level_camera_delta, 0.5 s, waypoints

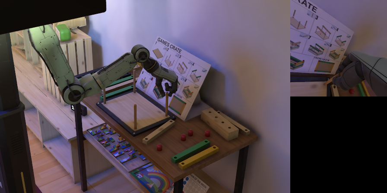R 106 1145 1905, 2 100 0, 99 -2 11, 3, tips 23 40 149, 21 72 151, 8 54 84, -13 50 75. Base. Camera 1289, 0 52 85, 100 0 0

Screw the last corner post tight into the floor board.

R500500500500500500497t485507499i512493499m500500500r500500500 B500500500
